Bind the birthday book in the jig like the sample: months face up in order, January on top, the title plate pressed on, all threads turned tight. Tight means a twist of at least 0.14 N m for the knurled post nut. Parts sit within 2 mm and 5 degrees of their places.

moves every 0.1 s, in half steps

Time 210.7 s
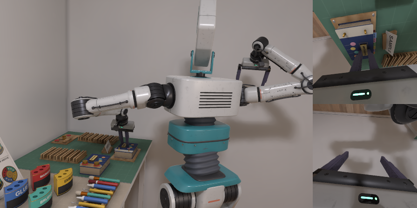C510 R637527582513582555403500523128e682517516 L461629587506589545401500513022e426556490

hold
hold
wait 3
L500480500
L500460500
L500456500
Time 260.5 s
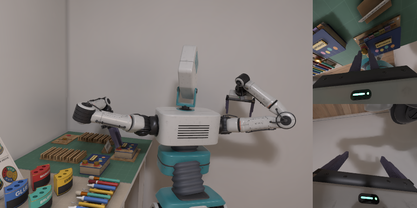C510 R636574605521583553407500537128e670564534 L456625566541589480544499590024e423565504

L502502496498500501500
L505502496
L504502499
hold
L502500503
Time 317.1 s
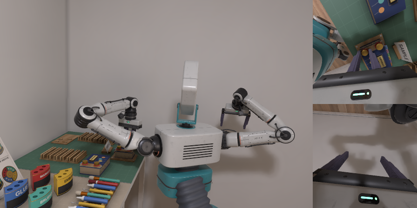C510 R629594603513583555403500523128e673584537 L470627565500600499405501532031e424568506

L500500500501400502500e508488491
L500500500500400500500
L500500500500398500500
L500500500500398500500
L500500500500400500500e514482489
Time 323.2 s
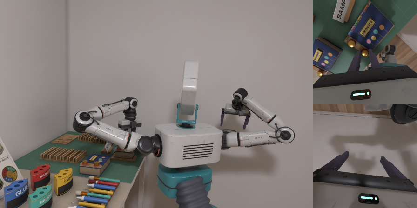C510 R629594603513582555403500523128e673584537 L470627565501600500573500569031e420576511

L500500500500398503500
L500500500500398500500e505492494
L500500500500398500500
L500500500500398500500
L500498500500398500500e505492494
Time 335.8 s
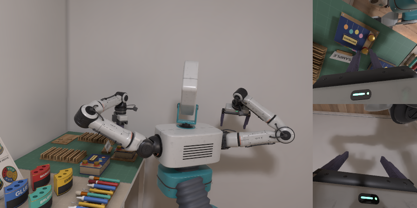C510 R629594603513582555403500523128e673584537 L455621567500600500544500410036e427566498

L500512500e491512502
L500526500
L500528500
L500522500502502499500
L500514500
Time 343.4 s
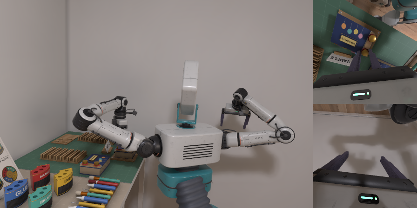C510 R629594603513582555403500523128e673584537 L455627567500600500552500415031e425570499

L500500500502440499500
L501500502502480499500
hold
hold
L500500500501500502495
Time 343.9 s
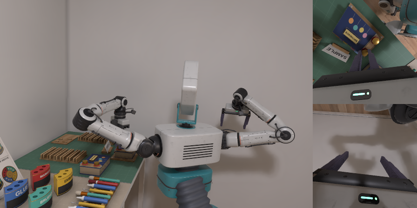C510 R629594603513582555403500523128e673584537 L455627567500600500567500425024e426570498

hold
hold
L501500502500546500500
L501500502500590500500
L501500502500604500500
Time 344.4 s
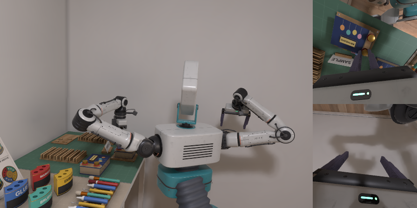C510 R629594603513582555403500523128e673584537 L455627567500600500529500404023e425571499

L500500500500606500500
L500500500499608498500e487520510
L500500500499606498500
L500500500500606500500
L500500500500606500500
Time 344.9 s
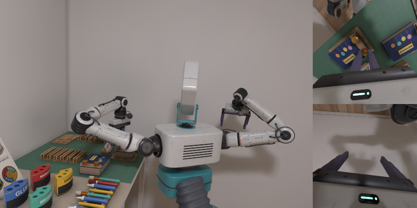C510 R629594603512582555403500523128e673584537 L455627567500600500434500425023e422575501

L500500500500606500500
L500500500500604500500e492514506
L500500500500604500500
L500500500500606500500
L500500500500606500500
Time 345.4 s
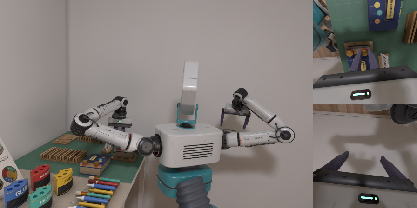C510 R629594603512582555403500523128e673584537 L455627567500600500401500516023e421577502

L499500498500606500500
L499500498500606500500e495514506
L499500498500606500500
L500500500500604500500
L500500500500604500500
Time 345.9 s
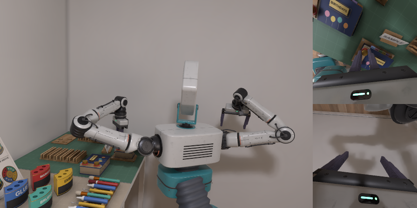C510 R629594603512582555403500523128e673584537 L455627567500600500461500592023e420580503

L498500501498606501500
L497500500500606500500e495510506
L498500501500606500500
L498500501500606500500
L498500501501606502500
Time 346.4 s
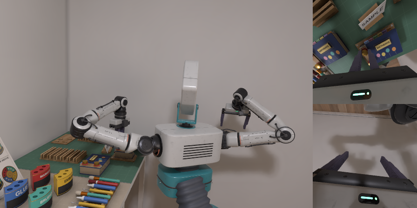C510 R629594603513582555403500523128e673584537 L455627567500600500557500582023e419581504

L498500501500604500500
L498500501500604500500e496510505
L498500501502606499510
L498500501502606499507
L498500501500598500500
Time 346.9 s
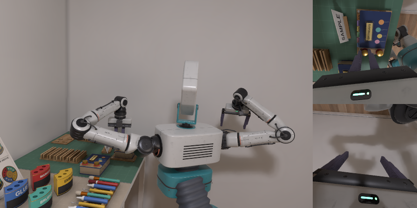C510 R629594603512582555403500523128e673584537 L455627567500600500600500496023e418583505

L500500503500560500500
L500500503502520499500
hold
L502500499500500500500
hold
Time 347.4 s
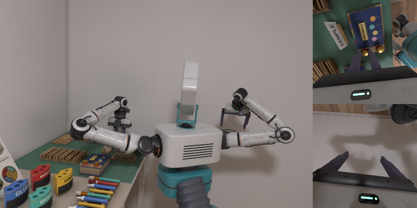C510 R629594603513582555403500523128e673584537 L455627567500600500598500478030e418583505

hold
hold
L500500500500456500500e498502501
L500500500500410500500
L500500500500396500500
L500500500500394500500
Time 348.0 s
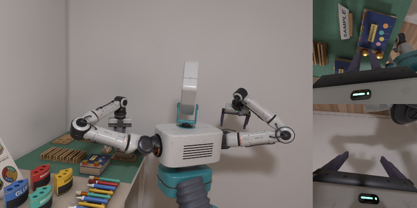C510 R629594603513582555403500523128e673584537 L455627567500600500595500531031e419583505

L500500500500394500500e502498499
L500500500498394501500
L499500498498394501500
L500500500500394500500
L500500500500394500500
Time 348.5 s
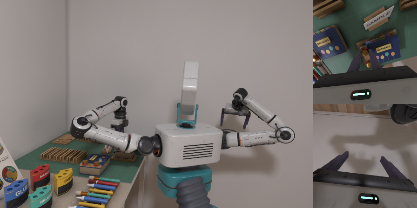C510 R629594603512582555403500523128e673584537 L455627567500600500523500597031e419581504

L500500500500394500500e502498499
L500500500500396500500
L500500500500396500500
L500500500498394501500
L500500500498394501500e502494499
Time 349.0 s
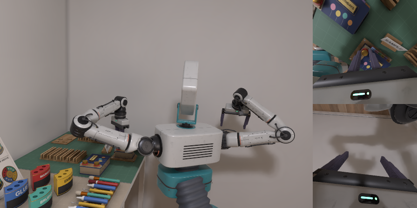C510 R629594603513582555403500523128e673584537 L455627567500600500430500572031e420579503

L500500500500394500500
L500500500500394500500
L500500500500394500500
L500500500500394500500
L500500500500396500500e503494498
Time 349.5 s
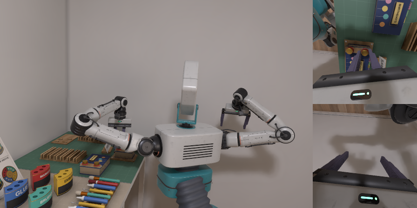C510 R629594603513582555403500523128e673584537 L455627567500600500402500478031e421577501

L500500500500396500500
L500500500500394500500
L500500500500394500500
L500500500500394500500e505492496
L500500500500394500500
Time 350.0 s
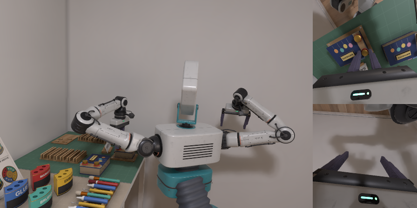C510 R629594603513582555403500523128e673584537 L455627567500600500466500406031e423574500

L500500500500394500500
L500500500500396500488
L500500500500396500500e508486494
L500500500500402500500
L500500500500438500500
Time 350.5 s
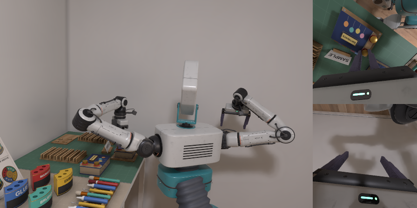C510 R629594603513582555403500523128e673584537 L455627567500600500560500420024e425570498

hold
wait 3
L500500500500500500500
hold
hold
L500500500500544500500
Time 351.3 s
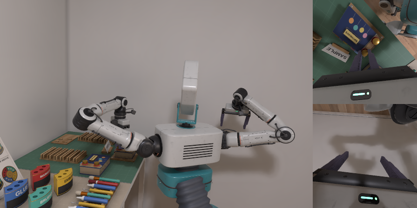C510 R629594603512582555403500523128e673584537 L455627567500600500564500423024e426569498

L500500500500590500500e489518509
L500500500500604500500
L500500500500604500500
L500500500500606500500
L500500500500606500500e490518507
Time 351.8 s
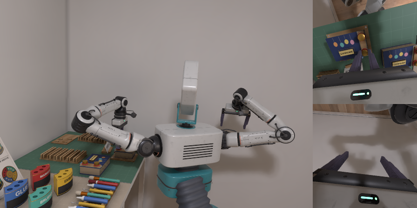C510 R629594603512582555403500523128e673584537 L455627567500600500470500405024e423573500

L500500500500606500500
L500500500500606500500
L500500500500606500500
L500500500500606500500
L500500500499604498500e492514509
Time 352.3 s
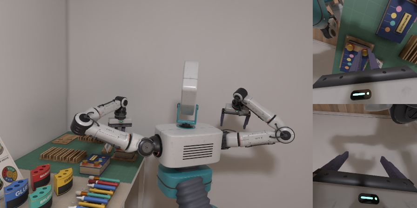C510 R629594603512582555403500523128e673584537 L455627567500600500403500475024e422576501

L500500500500604500500
L500500500500606500500
L500500500500606500500
L500500500500606500500
L500500500500606500500
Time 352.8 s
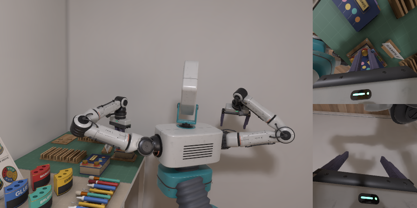C510 R629594603513582555403500523128e673584537 L455627567500600500427500569024e420579503

L500500500500606500500e495512506
L500500500500606500500
L498500501500604500500
L498500501500604500500
L498500501500606500500
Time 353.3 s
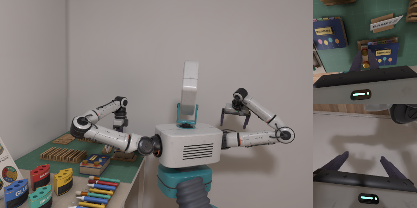C510 R629594603512582555403500523128e673584537 L455627567500600500509500600024e419581504

L498500501500606500500e495510506
L498500501500606500500
L498500501500606500500
L498500501500606500500
L498500501500604500510
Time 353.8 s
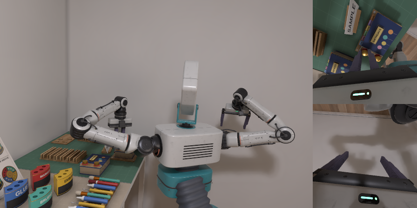C510 R629594603513582555403500523128e673584537 L455627567500600499593500536024e419582505

L498500501502604499507
L498500501502598499500e496512505
L500500500500562500500
hold
hold
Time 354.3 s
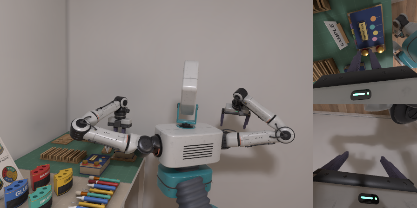C510 R629594603512582555403500523128e673584537 L455627567500600500598500479031e418584506

L500500500500500500500
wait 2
L500500500500454500500
L500500500500410500500
L500500500500396500500
L500500500500396500500
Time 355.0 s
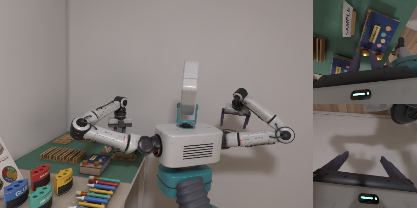C510 R629594603513582555403500523128e673584537 L455627567500600500595500532031e419583505

L500500500500394500500e502498499
L500500500500394500500
L500500500500394500500
L500500500498394501500
L500500500498396501500e501494502
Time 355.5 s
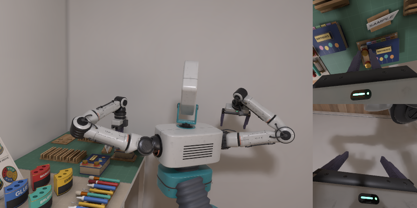C510 R629594603513582555403500523128e673584537 L455627567500600500513500599031e419581504

L500500500501396502500
L500500500500394500500
L500500500500394500500
L500500500500394500500
L500500500500396500500e503496500
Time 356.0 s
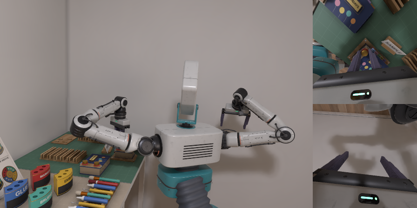C510 R629594603513582555403500523128e673584537 L455627567500600500423500564031e420579503

L500500500500396500500
L500500500500394500500
L502498499500394500500
L502500499500394500500e503494498
L500500500500394500500
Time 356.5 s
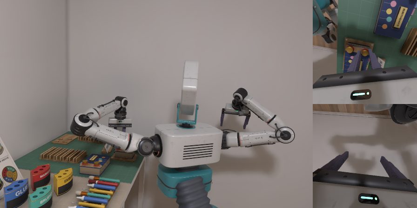C510 R629594603512582555403500523128e673584537 L455627567500600500402500478031e421577502

L500500500500396500500
L500500500500396500500
L500500500500394500500e505492496
L500500500500394500500
L500500500500396500500
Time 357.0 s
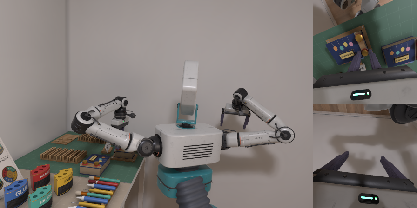C510 R629594603513582555403500523128e673584537 L455627567500600500466500406031e423574500

L500500500500396500500
L500500500500394500488e505490494
L500500500502394499500
L500500500500402500500
L500500500500440500500
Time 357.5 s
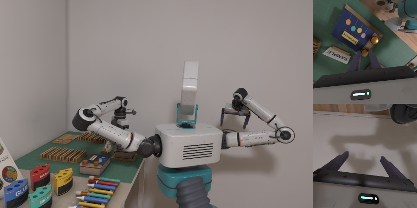C510 R629594603513582555403500523128e673584537 L455627567500600500560500420031e425570498

L501500502500480500500
hold
hold
L500500500500500500494
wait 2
L501500502500544500500
L501500502500590500500
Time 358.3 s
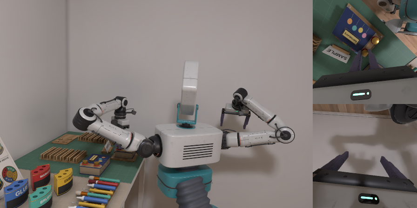C510 R629594603513582555403500523128e673584537 L455627567500600500556500417024e425570499

L500500500502606499500e486524508
L500500500502606499500
L500500500500606500500
L500500500500606500500
L500500500500606500500e490518507
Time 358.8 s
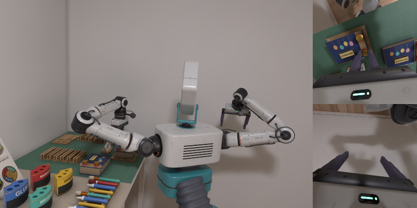C510 R629594603512583555403500523128e673584537 L455627567500600500469500405024e423574500

L500500500500604500500
L500500500500604500500
L500500500500606500500
L500500500500606500500
L500500500500606500500e495512509
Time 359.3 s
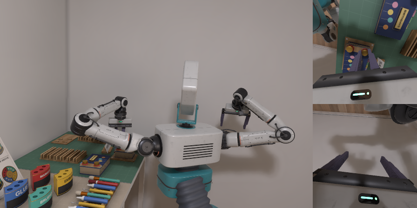C510 R629594603512582555403500523128e673584537 L455627567500600500401500485024e421577502

L500500500500606500500
L499500498500606500500
L499500498500606500500
L500500500500606500500
L500500500500604500500e496508508
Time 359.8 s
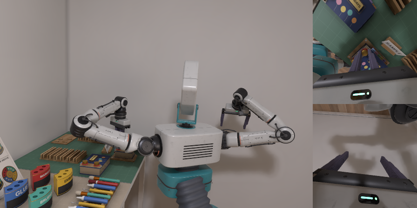C510 R629594603512583555403500523128e673584537 L455627567500600500428500569024e420580503

L498500501500604500500
L498500501500606500500
L498500501500606500500
L498500501500606500500e496508505
L498500501500606500500
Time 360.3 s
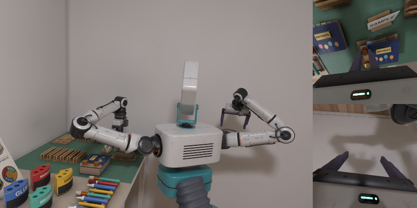C510 R629594603512582555403500523128e673584537 L455627567500600500530500595024e419582504

L498500501500604500500
L498500501500604500500
L498500501500606500500e496508505
L498500501501606502510
L498500501500606500507
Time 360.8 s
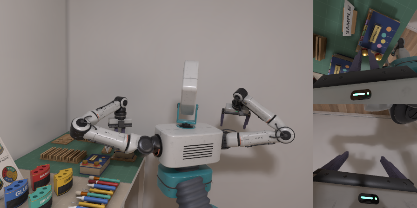C510 R629594603512582555403500523128e673584537 L455628567500600500597500526024e418583505

L498500501500598500500
L501500502500560500500
L500500500500520500500
L500500500
hold
